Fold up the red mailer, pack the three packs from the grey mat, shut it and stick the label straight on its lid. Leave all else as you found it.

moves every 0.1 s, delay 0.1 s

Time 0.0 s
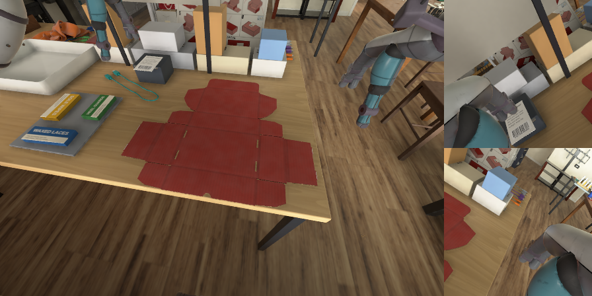C552 R577558331500600501519500598119t521486652i530630654m506630655e660548244 L427549384500600501480501402119t522514652i530370654m506370654e356563293

hold
R500498500 L500498500
R500493500e499497500 L500493500e502497501
R500487500e498492500 L500487500e503492501
R500481500e497486499 L500480499e503485500
R500477499e497482499 L500476499e504481500
R500472499e497478500 L500471499e504478501
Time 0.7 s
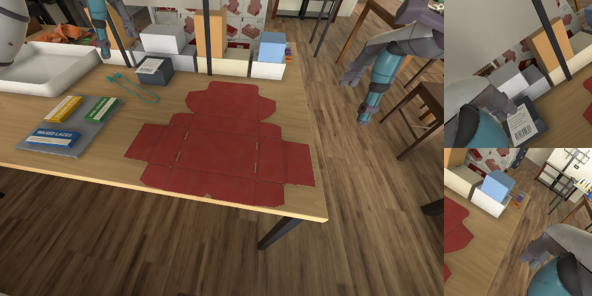C552 R577558332500600501519500598119t521486652i530630654m506630655e660549245 L428549385500600501480501402119t522514652i530370654m506370654e357564295

R500470500501500500500e497476501 L500471500500500500500e505478503
R500473500e498478501 L500473500e504479502
R500478500e498480500 L500478501e503481501
R500481500e498481499 L500480500e502482499
R500479500e498479499 L500479500e502481499
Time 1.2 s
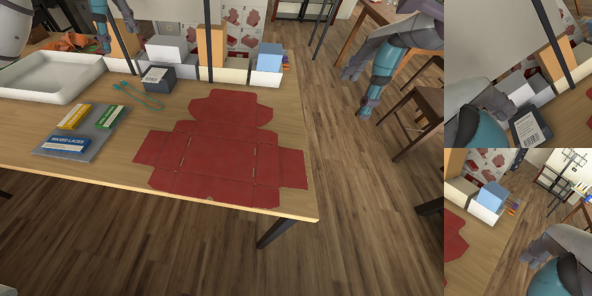C552 R578556335500600501519499598119t521486652i530630654m506630655e659549248 L428546387501600501480501402119t522514652i530370654m506370654e360564298

R500476500e498478500 L500477500501500500500e502480499
R500477500e498478499 L500478500e502480500
R500478500e498479499 L500478500e502480500
R500479500e498479499 L500478500e502479500
R500480500e499479498 L500479500e502480499
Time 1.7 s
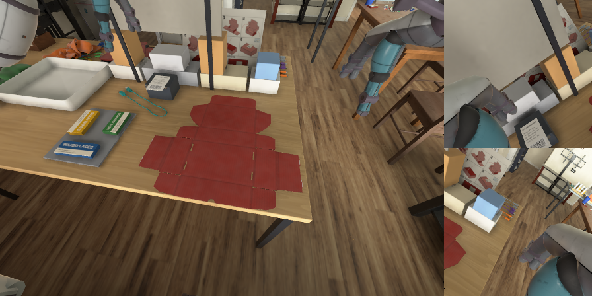C552 R578556338500600501519499598119t521486652i530630654m506630655e659550250 L429546390501600502480502402119t522514652i530370654m506370654e361566301

R500480500e499478498 L500480500e502480499
R500479500e498479498 L500479500e502480499
R500478500e498478498 L500478500e503479499
R500477500e498476497 L500477500e503478499
R500478500e498476497 L500479500e502478498
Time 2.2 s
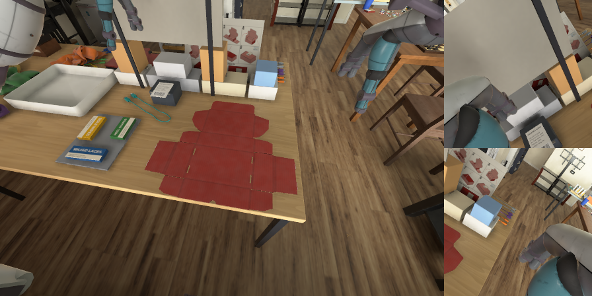C552 R579556341500600501519499598119t521486652i530630654m506630655e659550252 L429547393501600502480502402119t522514652i530370654m506370654e363567303

R500480500e498478496 L500481500e502479497
R500484500e498478494 L500484500e502480496
R500489500e499480493 L500489500499500500500e502483494
R500497500499500500500e499489495 L500497500e502491496
R500501500 L501502501
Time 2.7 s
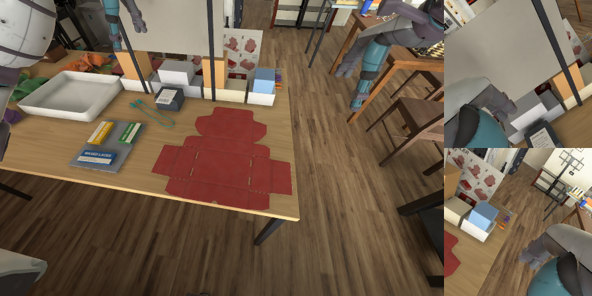C552 R580560345500600501519499598119t521486652i530630654m506630655e659552254 L430551397501600501480501402119t522514652i530370654m506370654e365569306

R500502501
hold
hold
hold
B499500500
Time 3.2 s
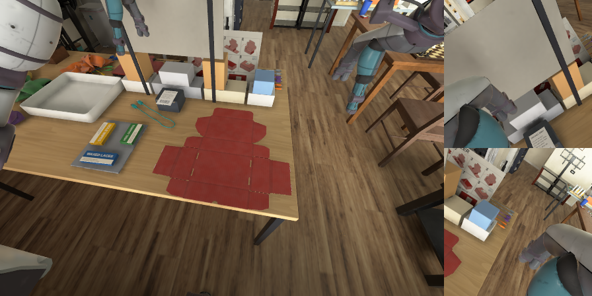C552 R580562346500600500519500598119t521486652i530630654m506630655e659553254 L430553398501600501480501402119t522514652i530370654m506370654e365570306

B492504501
B480512502
B466520503
B455527503
B448530504
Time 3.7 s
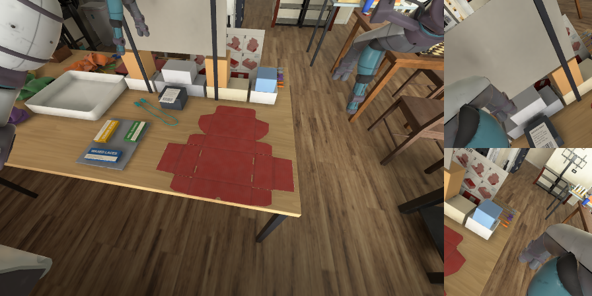C553 R579563346499600500519501598119t521486652i530630654m506630655e657553253 L430553398500600500480500402119t522514652i530370654m506370654e364570305

B448531504
B453527504
B463522503
B476514502
hold
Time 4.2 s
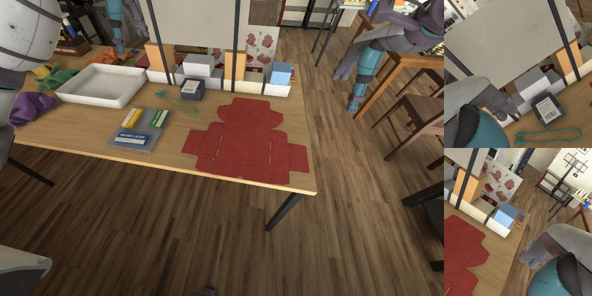C552 R580561346500600501519499598119t521486652i530630654m506630655e660553256 L430553398501600501480501402119t522514652i530370654m506370654e366571307

hold
hold
hold
hold
hold
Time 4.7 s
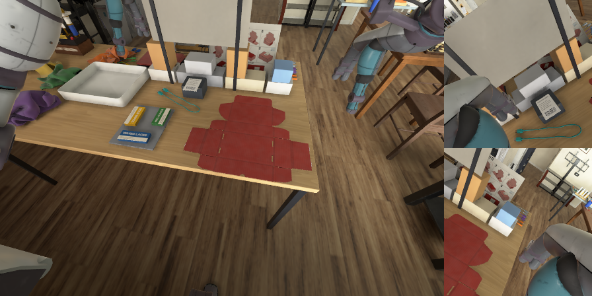C552 R580562346499600500519500598119t521486652i530630654m506630655e658553254 L430553398500600501480501402119t522514652i530370654m506370654e365570306

hold
hold
hold
hold
hold
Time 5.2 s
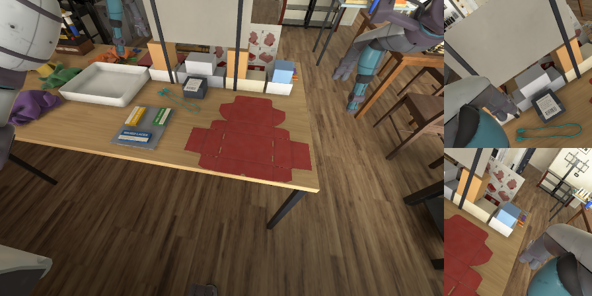C552 R580562346500600501519500598119t521486652i530630654m506630655e659553254 L430553398501600501480501402119t522514652i530370654m506370654e365570306

Li499500500m500503500
Li497500500m500524497
Li494500500m501557479
Li493500499m502566451
Lm502544446
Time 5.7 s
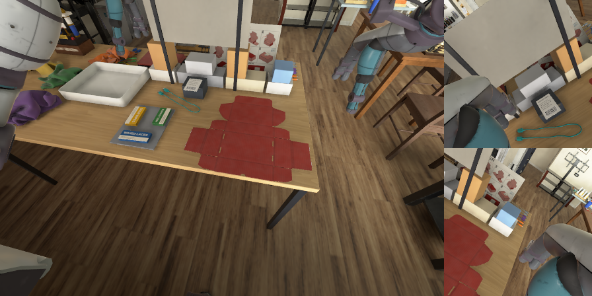C552 R580562346500600501519500598119t521486652i530630654m506630655e659553255 L430553398501600501480501402108t522514652i526370653m506401649e365570306

Lm502516464
hold
Lm500501496
hold
Ri499500500m500497500
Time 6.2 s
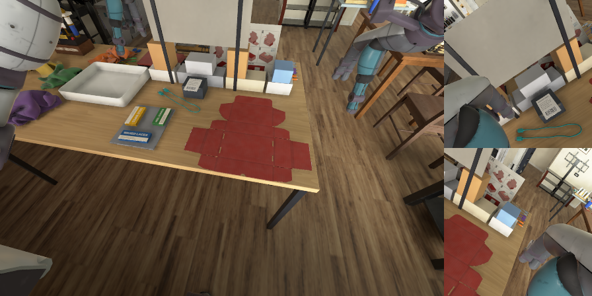C552 R580562346500600501519500598119t521486652i530630654m506630655e659553255 L430553398501600501480501402084t522514652i522374654m508445594e365570306

Ri497500500m500476497
Ri494500500m501442479
Ri493500499m502434450
Rm502456446
Rm502484464
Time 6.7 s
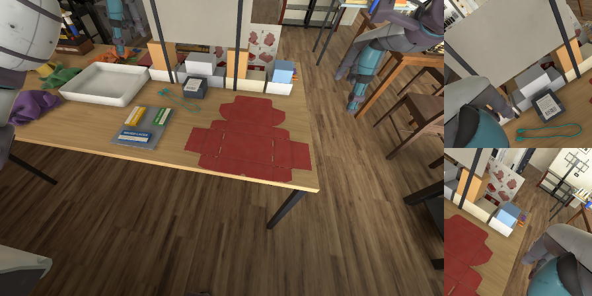C552 R580562346500600501519500598088t521486652i523627654m507562617e659553255 L430553398501600501480501402083t522514652i522374654m508446593e365570306

hold
Rm500499496
hold
Rm500500499
R498502500500500501500
R495504501499500503500
R491506501499499506500
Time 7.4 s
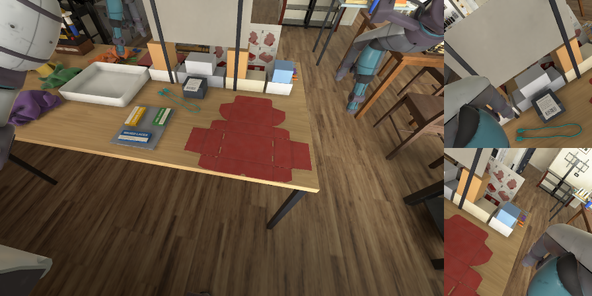C552 R579562346499600501519500598083t521486652i522626654m508554593e659553255 L430553398501600501480501402083t522514652i522374654m508446593e365570306

R488507502498499508500
R486509502498499511500
R482510502497499513500e499508498
R479510502496499516500e500508497
R476510502496500518500e499510498 L500500500
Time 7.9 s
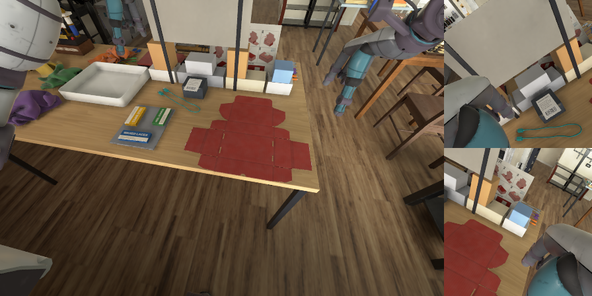C552 R573566347484599497517506598083t521486652i522626654m508554593e658557254 L430553398501600501480501402083t522514652i522374654m508446593e365570306

R474510502495500521500e498515497
R472508502494501523500e498516496
R470506502493502526500e498517495
R469504503492503528500e498519494
R470499504491504531500e497521493
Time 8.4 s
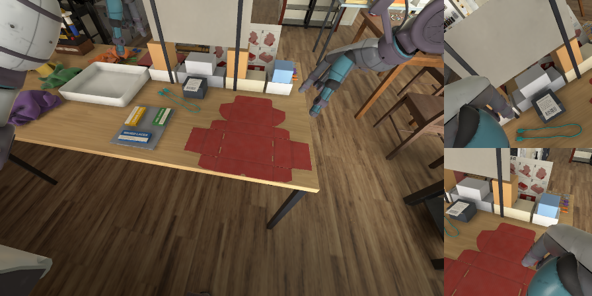C552 R558569347451586488513521597083t521486652i522626654m508554593e657563253 L430553398501600501480501402083t522514652i522374654m508446593e365570306

R471495505490506533500e497522492
R474492507488508536500e497523490
R477487509486509539500e496524490
R482481512485510541500e495524489
R487478515484511542500e495524489
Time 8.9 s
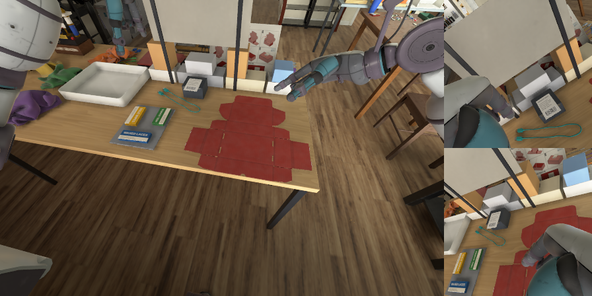C552 R542564350411543482504545589083t521486652i522626654m508554593e655573250 L430553398501600501480501402083t522514652i522374654m508446593e365570306

R493475518482511542500e495523490
R498474521481512543500e494521491
R503474523480512543500e494520492
R508476525479512543500e494518494
R512481527478512542500e494517496
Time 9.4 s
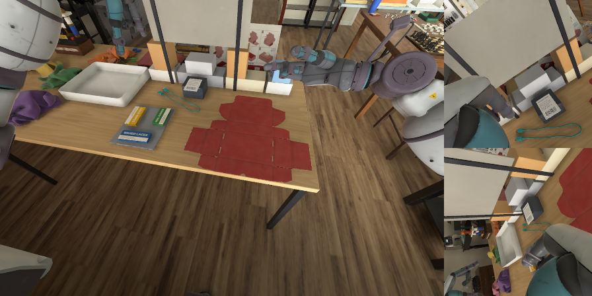C552 R539549360404471498479565573083t521486652i522625654m508554593e653584247 L430553398501600501480501402083t522514652i522374654m508446593e365570306

R516487530476513541500e493515497
R518496531474513540500e493514498
R521507532472513539500e493513499
R522521533471514537500e493512500
R524534533469515536500e494511501
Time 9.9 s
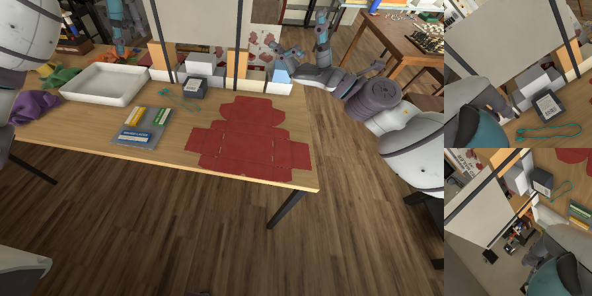C552 R548542376446425538445566552083t521486652i522625654m508554593e650590246 L430553398501600501480501402083t522514652i522374654m508446593e365570306

R523549530466515534500e494511501
R522561526464515532500e494510501
R521571522461516530500e493508502
R520580516461517528500e492509503
R519581511462517524500e492509505
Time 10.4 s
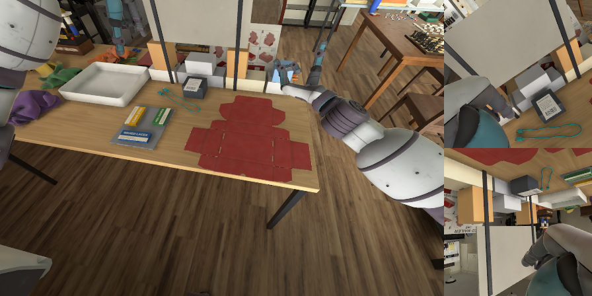C552 R562567393501446584422553535083t521486652i522625654m508554593e646596246 L430553398501600501480501402083t522514652i522374654m508446593e365570306

R521579508463517522500e491508509
R524573507464517519500e491506512
R527565507466517517500e489506515
R529555509468517516500e487505518
R530547509469516516500e485505521
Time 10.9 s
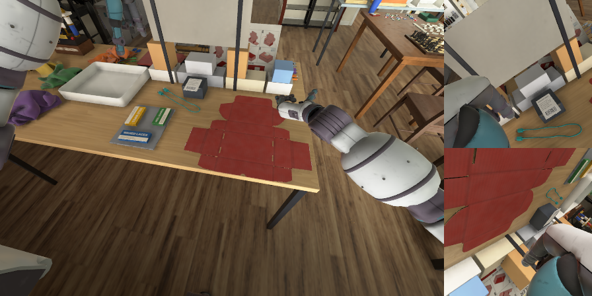C552 R575607397537510593414542529083t521486652i522625654m508554593e641601249 L430553398500600501480501402083t522514652i522374654m508446593e365570306

R529539508471515516500e485504522
R525532506472513516500e484504523
R520525504474511516500e484503523
R514520501475509516500e483502523
R508517497476507517500e484502521
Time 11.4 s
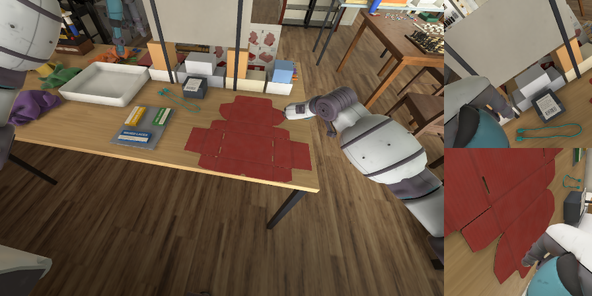C552 R589629399545561565411533531083t521486652i522625654m508554593e634603259 L430553398500600501480501402083t522514652i522374654m508446593e365570306

R502512495478505517500e485501520
R497508494480503517500e485501518
R494504493482501516500e486500517
R492500492483500516500e487499516
R491498492485499516500e488500515
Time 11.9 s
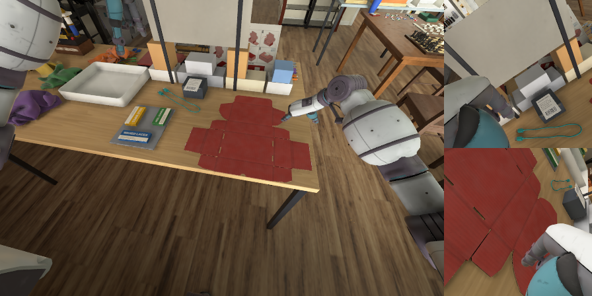C552 R589636395526590534405517528083t521486652i522625654m508554593e627604268 L430553398500600501480501402083t522514652i522374654m508446593e365570306

R490496493487498515500e488499513
R490495493488498514500e489499512
R491494493490498512500e491499511
R492494494491497511500e492500510
R493493495493497510500e493499508
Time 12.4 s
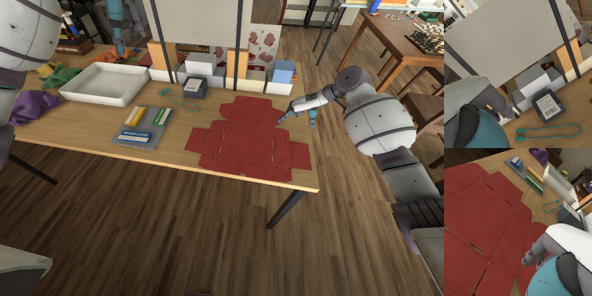C552 R583634391501599513403498523083t521486652i522625654m508554593e621604274 L430553398500600501480501402083t522514652i522374654m508446593e365570306

R494493496494498508500e494498507
R495495497496498506500
R496496497497498505500
R498497498498499503500
hold
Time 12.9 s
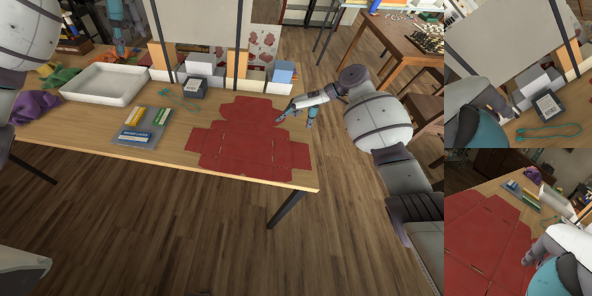C552 R579631388488599504403487519083t521486652i522625654m508554593e618603277 L430553398500600501480501402083t522514652i522374654m508446593e365570306

hold
hold
R500502501t500503501i500502500 L508513501500506499500t500498501i500499500
R500504501t500502500i500499500 L517525502501512499500t500499500i500501500
R500505501t500504501 L522534502501516499500t500496501
R500505501t500503501i500493501 L522533503501516499500t500494502i500505502m500500499
